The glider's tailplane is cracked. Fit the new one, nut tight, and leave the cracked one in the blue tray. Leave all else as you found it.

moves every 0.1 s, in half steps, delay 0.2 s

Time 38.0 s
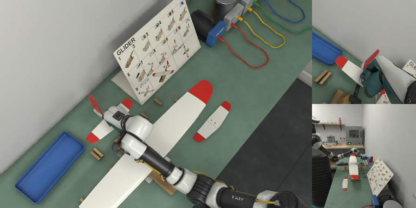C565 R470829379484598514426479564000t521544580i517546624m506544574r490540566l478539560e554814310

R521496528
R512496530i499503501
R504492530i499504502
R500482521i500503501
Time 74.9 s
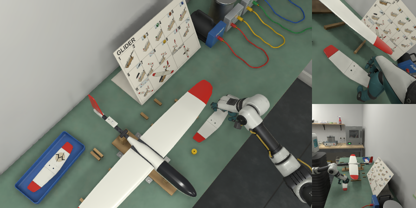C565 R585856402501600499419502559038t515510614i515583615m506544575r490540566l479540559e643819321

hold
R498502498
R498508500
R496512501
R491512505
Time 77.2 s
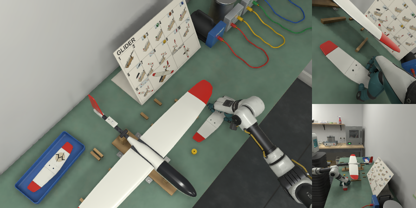C565 R583863404501600499420501559031t515515610i516579609m506544574r490540566l479540559e637820320

R501500496i501496497m500500497r500500498l500500498
hold
Rt500504499r500501498
hold
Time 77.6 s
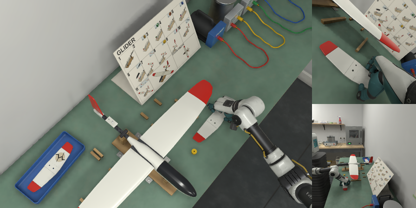C565 R583863404501600499420502559031t516515608i516578608m506544571r490540563l478540557e638820320

hold
R498496498t501505500i501494499m500500498r500500499l501500499
R500494498t501506499
R500492498t501507499i501493498m500500498r500500498l500501498
R500490498
R500486498t500509498i501492498m500501498r500501498
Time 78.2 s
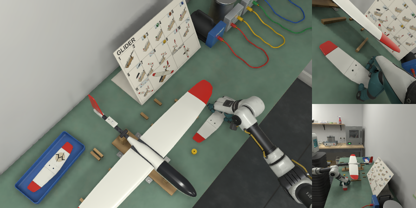C565 R583863404501600499420502559031t516515609i516578608m506544568r490541561l479540555e638820320

R503482496
R505478493t501510498i501491498m500500498r500501498l500500499
R508476489502500502500t501511497i501490497l500501498
R513468486508500512500t501512497i501489497m501500498
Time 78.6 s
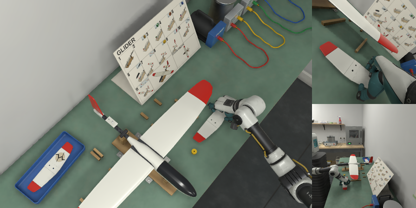C565 R583861404501600499420502559031t516515608i516578608m506545566r490542559l478541554e638820320

R517458485517500521500
R517446485520500526500i502488497m500501498r499501499
R512438488520500528500
R508430491521500530500
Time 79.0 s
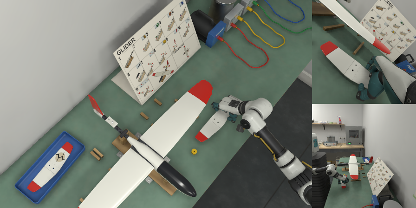C565 R586853402491599508420488559031t516515608i516578608m507545564r490543557l478542552e652819317

R505430493521500530500
R503426492521500530500
R501424494521500530500
R501424494518500525500
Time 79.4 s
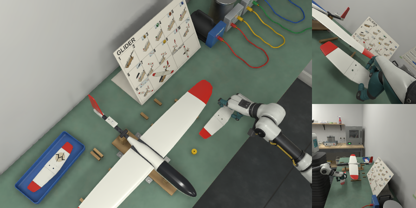C565 R587840401471593522425464556031t516515608i516578608m506545563r490543557l478542552e669813316

R501424496513500518500
R498426498508500512500
R498430498
R498442498505500507500
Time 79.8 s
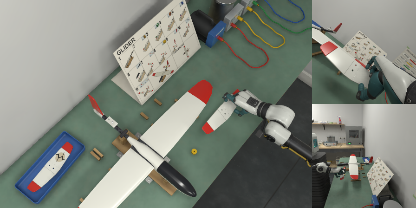C565 R587827401460587530431450552031t516515608i516578608m506545563r490543557l478542552e677806316

R500454498509500510500
R500474498507500509500
R498488498
hold
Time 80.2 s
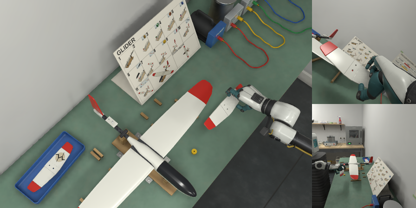C565 R587816401455583534434444550031t516515608i516578608m506545563r490543557l478542552e683798320

hold
hold
B500500501
B502502509
B505507525
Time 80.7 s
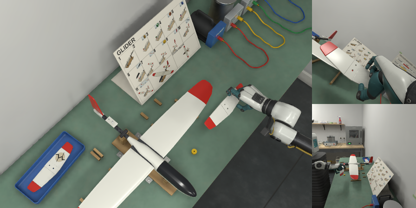C565 R587816401454582534434443549031t516515608i516578608m506545563r490543557l478542552e684797319

B509512542
B512516556
B514519566
B515520571
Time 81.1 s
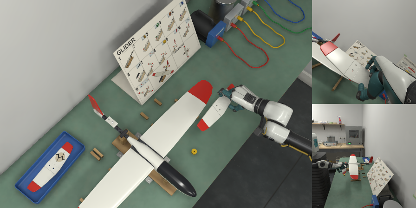C565 R571816398451582530430443544031t516515608i516578608m506545563r490543557l478542552e670798328

B514519568
B513517562
B510514549
B507509533
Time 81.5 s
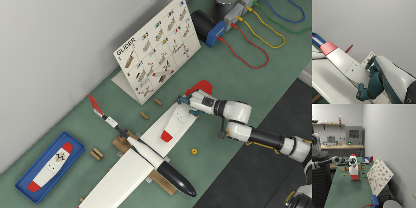C565 R534816390447582521424443531031t516515608i516578608m506545563r490543557l478542552e649797337

hold
hold
hold
hold
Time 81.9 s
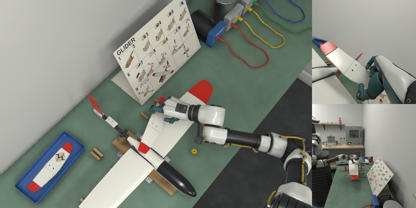C565 R514816382446582516421443523031t516515608i516578608m506545563r490543557l478542552e635797341

hold
hold
hold
hold
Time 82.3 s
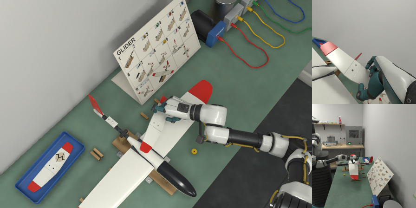C565 R515816383445582516421443523031t516515608i516578608m506545563r490543557l478542552e635797341

hold
R483496502497506494500
R465496505494510487500
R444496505493516489500
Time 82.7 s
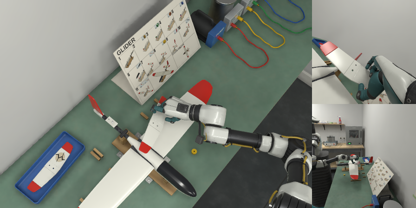C565 R515816383445582516421443523031t516515608i516578608m506545563r490543557l478542552e635797341

R434498506496518495500
R429502507496522495500
R428504509494522490500
R426510508490522481500
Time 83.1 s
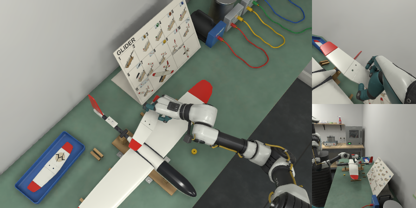C565 R507816384452586517421449533031t516515608i516578608m506545563r490543557l478542552e617812334

R426514508487522474500
R427518511487522471500
R430520513485518470500
R436522514485514470500
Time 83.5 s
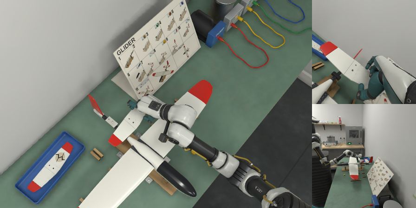C565 R491819387466593517421463549031t516515608i516578608m506545563r490543557l478542552e579819323

R444522516485510470500
R452522518482506471500
R461520519481502473500
R474516513488500481500
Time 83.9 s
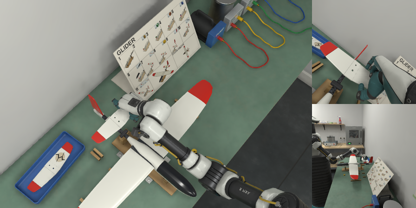C565 R480824389484598510421482558031t516515608i516578608m506545563r490543557l478542552e562812322

R485514505
R495510501
R498506499
hold
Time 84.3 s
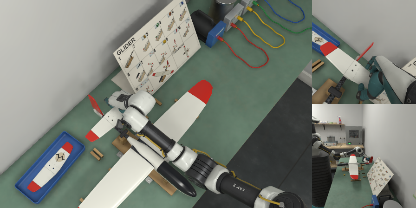C565 R475828392498600501419498559031t516515608i516578608m506545563r490543557l478542552e551801324

hold
hold
hold
hold
R502494497
